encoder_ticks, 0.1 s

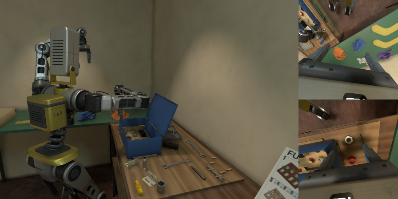R joints 83 31 -80 102 -95 98 -66, 430 -100 132, 0 -1 -100, 69 72 0, 86. L joints 165 18 -137 64 -26 115 -150, 360 183 536, 0 0 -100, 0 100 0, 110. Torso joints 397. Base. Camera -601 -870 549, 87 44 -22, 45 -89 2
2994,2404,1142,3211,971,3167,1294,86,3930,2252,493,2773,1758,3359,339,110,397,0,0,2048

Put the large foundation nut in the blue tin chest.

2942,2401,1112,3201,919,3115,1287,86,3931,2252,492,2774,1758,3359,339,110,397,0,0,2048
